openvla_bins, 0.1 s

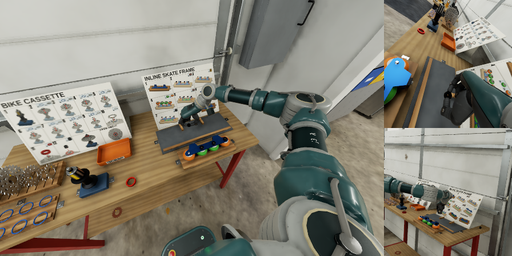R -17 -12 689, 0 66 75, -100 6 -5, 7, tips 18 31 106, 18 61 108, 7 45 62, -10 43 56, -22 42 51. Base. Head -23 48. Camera 575, 0 -67 -74

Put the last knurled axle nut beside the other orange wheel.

128 134 123 128 112 110 0 128 128 128 128 128 128 128 128 128 128 128 128 128 128 128 128 128 128 128 128
